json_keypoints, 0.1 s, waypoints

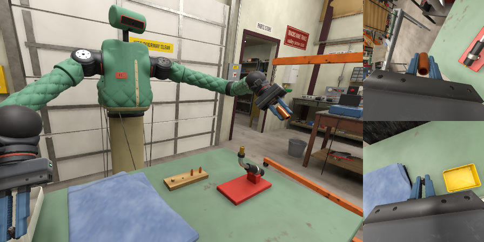R 947 -288 994, 60 8 -79, 10 -99 -3, 9. L 879 489 1157, 83 -4 -56, -55 -29 -78, 24. Camera 1272 -113 1276, -88 39 -26, 40 92 5
{"right": {"points": [874.2, -297.2, 1089.2, 945.1, -273.0, 994.3, 948.0, -302.3, 993.5]}, "left": {"points": [780.1, 493.3, 1224.9, 867.1, 482.1, 1140.2, 891.2, 495.1, 1174.7]}}

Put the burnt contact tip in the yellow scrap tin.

{"right": {"points": [879.1, -328.9, 1085.6, 950.6, -313.0, 990.0, 951.6, -333.0, 989.6]}, "left": {"points": [780.1, 493.5, 1224.8, 873.7, 485.8, 1149.5, 884.7, 491.8, 1165.1]}}
